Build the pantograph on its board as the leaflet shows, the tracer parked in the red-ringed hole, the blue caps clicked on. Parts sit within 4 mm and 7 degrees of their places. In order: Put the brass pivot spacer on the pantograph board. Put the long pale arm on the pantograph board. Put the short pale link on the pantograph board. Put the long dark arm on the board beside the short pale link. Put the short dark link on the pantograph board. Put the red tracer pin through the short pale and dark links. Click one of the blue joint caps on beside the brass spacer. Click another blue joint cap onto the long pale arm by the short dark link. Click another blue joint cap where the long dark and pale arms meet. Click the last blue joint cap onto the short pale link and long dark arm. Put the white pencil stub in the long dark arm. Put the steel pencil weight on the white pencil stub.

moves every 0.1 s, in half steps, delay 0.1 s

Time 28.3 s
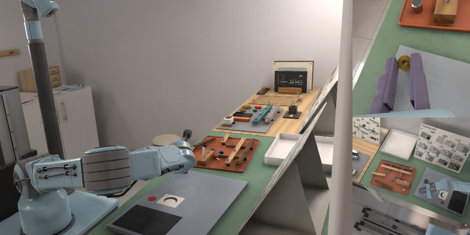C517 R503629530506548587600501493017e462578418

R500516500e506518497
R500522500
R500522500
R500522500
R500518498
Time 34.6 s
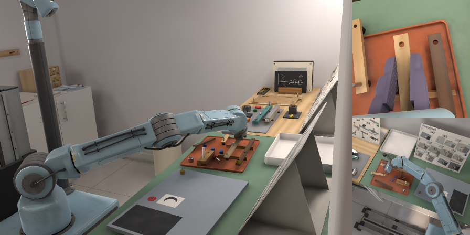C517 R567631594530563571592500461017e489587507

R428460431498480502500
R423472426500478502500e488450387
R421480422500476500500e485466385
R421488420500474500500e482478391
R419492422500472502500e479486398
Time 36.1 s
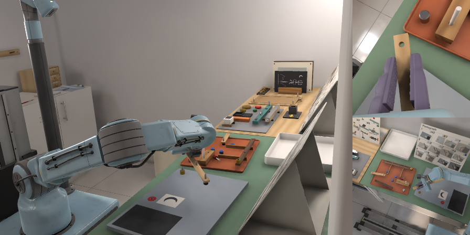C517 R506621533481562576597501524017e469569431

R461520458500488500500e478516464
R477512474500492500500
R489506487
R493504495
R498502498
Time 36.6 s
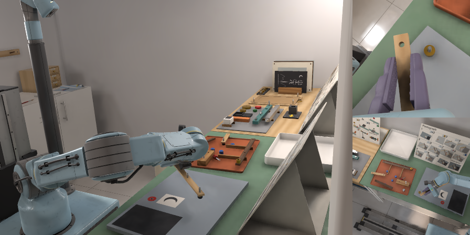C517 R496625523473562574594501533017e463573422

hold
hold
hold
R517506506498500500500
R535512510
R540516514498500498500
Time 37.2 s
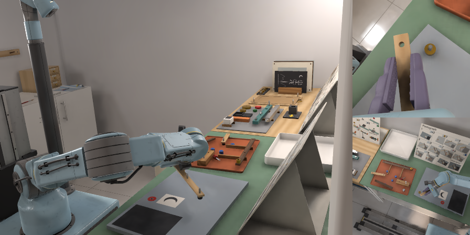C517 R497626523473562574594502533017e464573422

R536516512
R521516508
R508514501
R500508498
R500504500
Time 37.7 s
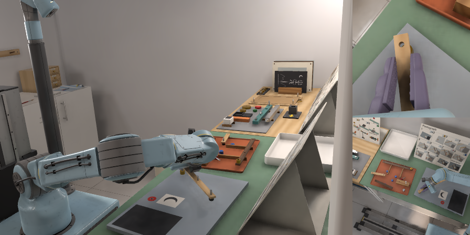C517 R504630526474563573594501533017e469576427

R500502500
hold
hold
R500504500
R500508500
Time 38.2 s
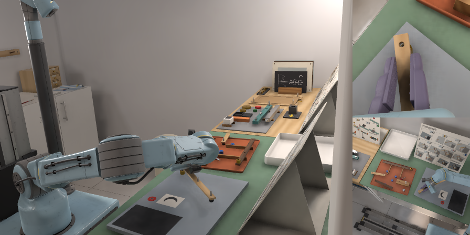C517 R504631526474563573594501533017e469576427

R500512500
R500514500
R500516498e506518497
R500514498e504516496
R502510498e502506500
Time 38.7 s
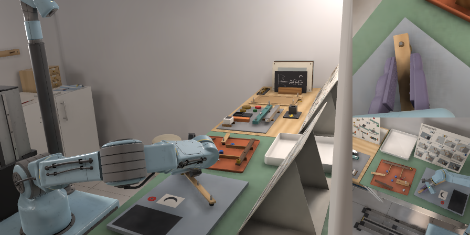C517 R504635526474563573594501533017e470579426

hold
hold
hold
R500500498500500500510
R500500498500500500508
hold
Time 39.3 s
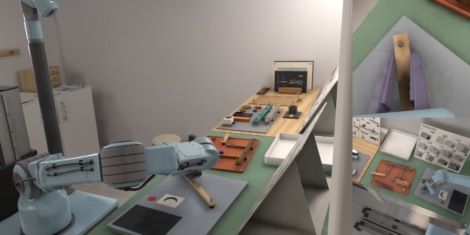C517 R504636525474563573594501533022e470580426

hold
hold
hold
R504478496
R507452493
R505428493
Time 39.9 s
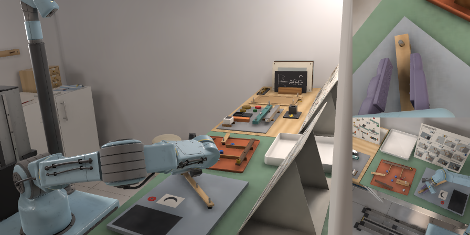C517 R505632525474563573594501533025e470578426

R504414496e480454502
R500406498e478454502
R500414500e483458506
R498436500e487468507
R500456500e490478505
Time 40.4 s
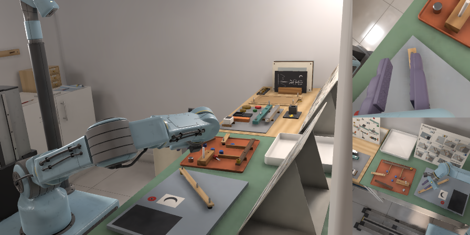C517 R505610524474563573594501533025e464566427

R500478500e496492502
hold
hold
hold
B500501500
B500509500
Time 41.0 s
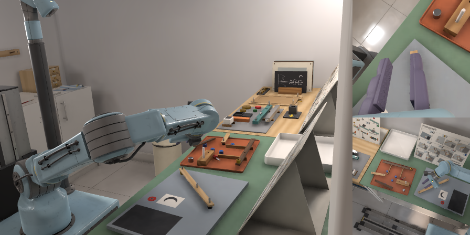C517 R505606524474563573594501533025e463564428

B500522500
B500537500
B500548500
B500553500
B501551500
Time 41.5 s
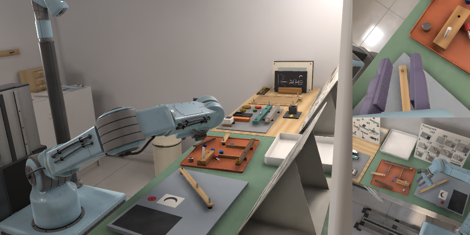C517 R512606537474563573594501533025e470564440

B501544500
B500531500
B500516500
hold
hold
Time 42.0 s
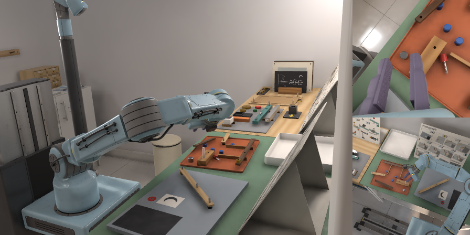C517 R522606555474563573594501533025e479564459

hold
hold
hold
R510500519500504500500
R523502542500510500500
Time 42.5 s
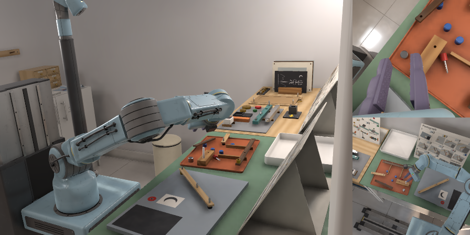C517 R521606554474563573594501533025e479564458

R533508563498516500500
R543512576498522500500e534496555
R548516585500524498500e537498560
R548520585500526498500e534496567
R548524585498528500500e530494571
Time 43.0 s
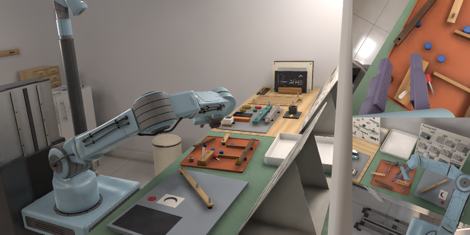C517 R531608572485564576598501518025e487562471

R548528585498528500500e528494575
R547530583498528498500e527494580
R548530585498528498500
R548532585500528500500
R547534583500528500500
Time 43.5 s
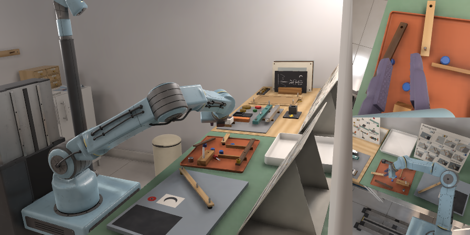C517 R543616595505565576600502493025e495561492

R545536578498526498500
R542536574498522498500
R535532559500516500500
R525526542500512500500
R515516527500508498500
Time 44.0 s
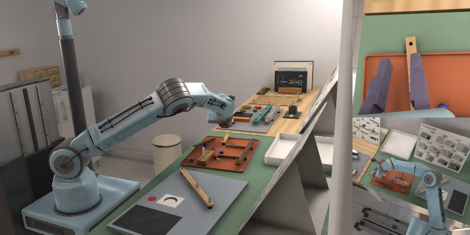C517 R555626615520566572596502472025e499563516

R508510517500504498500
R505508508
R502504504500502500500
hold
hold
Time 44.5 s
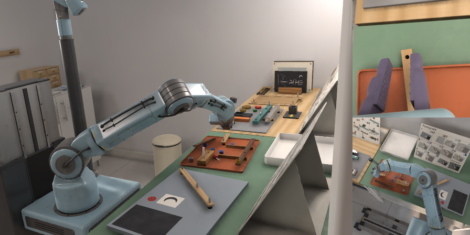C517 R557629619523566571595501468025e499565522

hold
R503518506
R504538514502500500500
R504544514
R501536510e512530503
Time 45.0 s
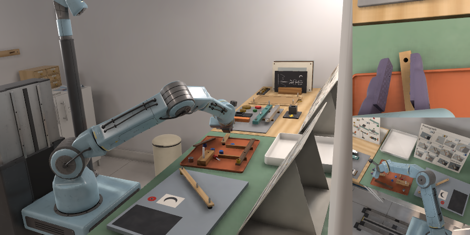C517 R557634621523566572595501468025e500568523

R499526506e508520503
R498518502e504510502
R498508500
hold
R500500500
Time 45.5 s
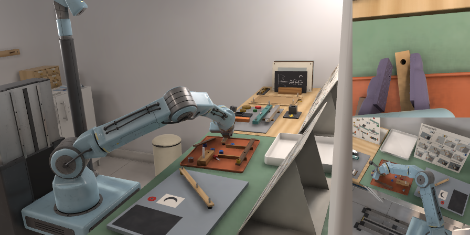C517 R557639622524565572595501468025e502572524

R500498500500500500485
hold
R500500500
hold
hold
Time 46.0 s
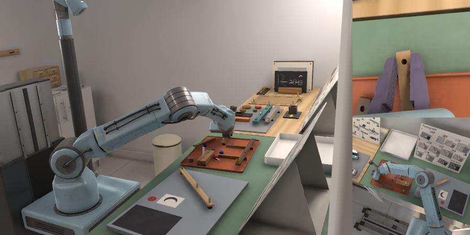C517 R557639622524565572595501468017e502572524

hold
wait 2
R500484500
R500464500
R500440500
R500430500
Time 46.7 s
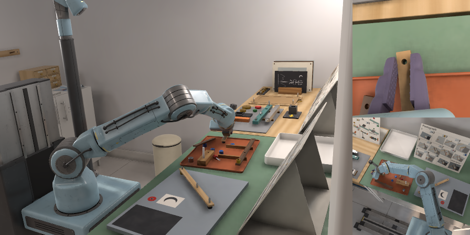C517 R557635622524565572595501468017e501570524

R498428500
R498436500
R500452502
R500466502
R500484500
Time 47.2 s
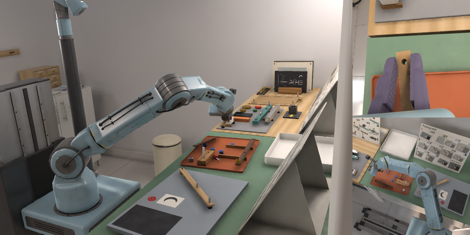C517 R557618622524565572595501468017e497560524

R500494500
hold
hold
B500499500
B500495500
B500487500
